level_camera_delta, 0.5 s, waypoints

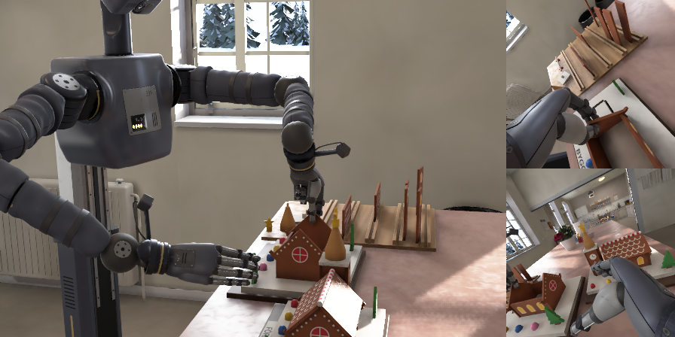R -53 456 1210, 57 44 69, 81 -20 -55, 96, tips 15 -12 123, 21 106 124, 4 106 125, -13 107 122, -28 104 102. L 136 451 1491, -3 99 -12, -33 -13 -94, 1, tips 16 -37 125, 24 -54 125, 7 -53 125, -10 -43 56, -22 -42 51. Base. Camera 1480, 0 22 98, 100 2 0

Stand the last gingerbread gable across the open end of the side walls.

R500500500i500500500r500500500 L500500500500500500505t500504500i501496500m500497500r500500500l500500500 B500500500
